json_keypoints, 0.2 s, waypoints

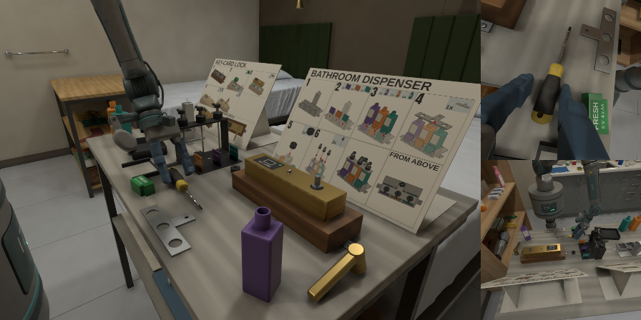R 480 167 23, -7 -50 -86, -99 13 0, 47. Camera 195 -447 357, 60 69 -40, 75 -66 -2
{"arm": {"points": [487.9, 227.0, 126.8, 513.5, 162.8, 23.1, 446.7, 171.3, 23.2]}}

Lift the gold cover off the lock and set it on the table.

{"arm": {"points": [487.3, 227.0, 129.5, 512.8, 162.9, 25.7, 446.0, 171.3, 25.9]}}
